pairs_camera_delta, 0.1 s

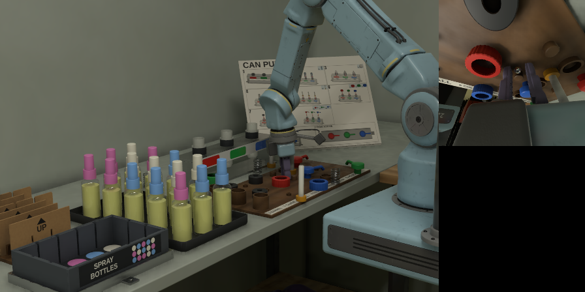R 172 72 1865, 12 96 24, -16 -22 96, 21. Base. Camera 1298, -2 -97 -22

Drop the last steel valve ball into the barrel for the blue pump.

position x=+0 y=+3 z=+3 rotation rx=+0.2 ry=+0.5 rz=-0.3 grip=-10 | base forward=+0 left=+0 turn_left=+0.0
